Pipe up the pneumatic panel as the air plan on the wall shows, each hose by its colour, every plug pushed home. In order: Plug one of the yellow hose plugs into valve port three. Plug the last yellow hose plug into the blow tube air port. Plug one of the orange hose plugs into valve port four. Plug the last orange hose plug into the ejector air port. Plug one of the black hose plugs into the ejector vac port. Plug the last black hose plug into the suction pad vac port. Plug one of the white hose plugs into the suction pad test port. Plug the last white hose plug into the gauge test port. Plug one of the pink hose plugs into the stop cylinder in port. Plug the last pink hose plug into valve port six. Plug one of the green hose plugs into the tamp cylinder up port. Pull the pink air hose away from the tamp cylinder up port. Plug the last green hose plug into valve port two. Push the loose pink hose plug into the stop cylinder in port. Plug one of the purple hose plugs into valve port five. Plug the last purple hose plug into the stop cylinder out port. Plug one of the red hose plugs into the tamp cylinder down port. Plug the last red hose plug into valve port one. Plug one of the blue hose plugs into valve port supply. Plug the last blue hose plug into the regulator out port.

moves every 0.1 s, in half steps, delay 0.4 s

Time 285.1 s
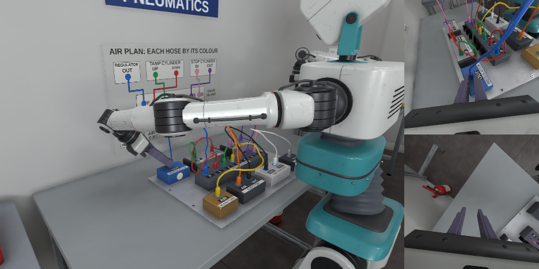C519 R623576567500600500468500405035e690522535 L474603460563570533545502411027e485538388

L483480490
L464458479500498503540
L456440465497498510540
L457430452492496516540
L463424450489498518540
L472426453490504517540e502446476
L481444464492504513534
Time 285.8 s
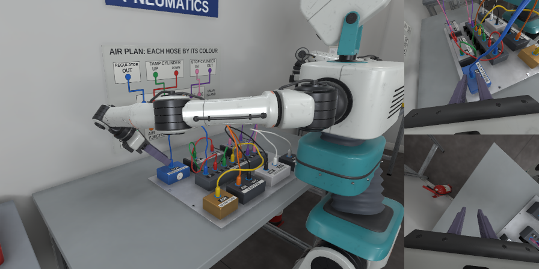C519 R623576567500600500468500405035e690522535 L468597457561572533546502411027e485534387

L488466474494502509500
L494486485
hold
hold
hold
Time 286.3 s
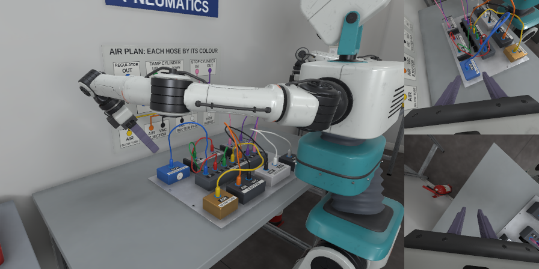C519 R623576567500600500468500405035e690522535 L460578445550582527545502411068e485523379

hold
hold
hold
hold
hold
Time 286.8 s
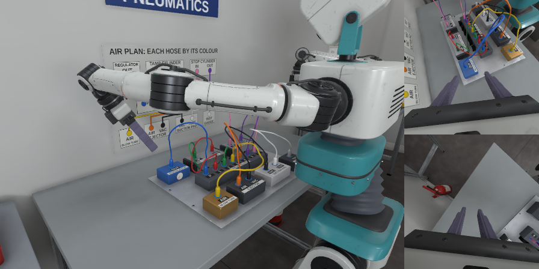C519 R623576567500600500468500405035e690522535 L460577444549583526545502411080e486522379

hold
hold
hold
hold
hold
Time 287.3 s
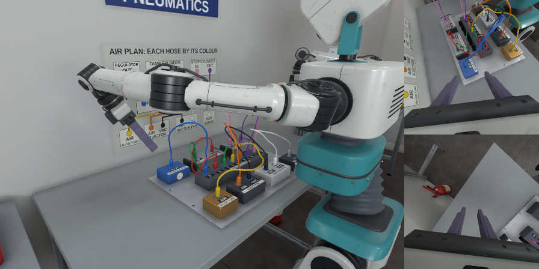C519 R623576567500600500468500405035e690522535 L460577444549583526545502411080e486522379

done
